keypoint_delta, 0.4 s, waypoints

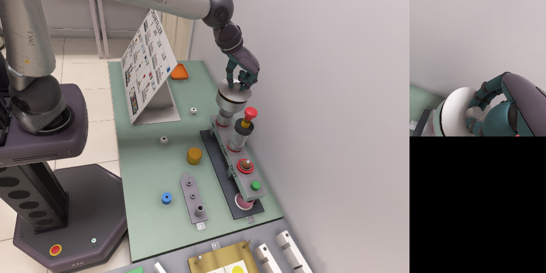R 176 403 567, 0 100 0, 99 0 11, 17, tips 15 32 124, 24 63 125, 6 64 125, -10 40 59, -21 40 54. Base. Camera 1476, 15 75 64, 98 -19 0

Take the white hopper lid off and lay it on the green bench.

R449479431516499502486499498t501518494i499493497m499491496r500502497l500501498 B500500500
